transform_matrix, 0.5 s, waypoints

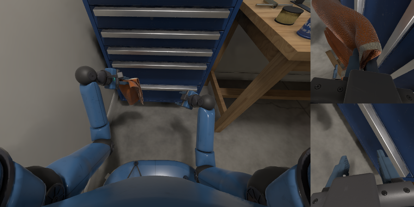R 567 -153 264, 63 36 -69, 77 -40 50, 60. L 589 161 395, 57 -48 -67, 73 -9 68, 14. Base. Head 0 55. Camera 103 0 872, 57 0 -82, 0 -100 0
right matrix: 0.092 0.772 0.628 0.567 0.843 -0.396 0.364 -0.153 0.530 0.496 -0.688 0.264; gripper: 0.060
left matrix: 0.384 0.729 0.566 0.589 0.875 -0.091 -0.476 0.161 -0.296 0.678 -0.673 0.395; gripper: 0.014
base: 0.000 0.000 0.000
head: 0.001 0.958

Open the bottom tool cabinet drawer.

right matrix: 0.007 0.611 0.791 0.587 0.928 -0.299 0.223 -0.158 0.373 0.732 -0.569 0.244
left matrix: 0.385 0.725 0.571 0.595 0.874 -0.088 -0.478 0.169 -0.296 0.683 -0.668 0.415; gripper: 0.009
base: 0.000 0.000 0.001
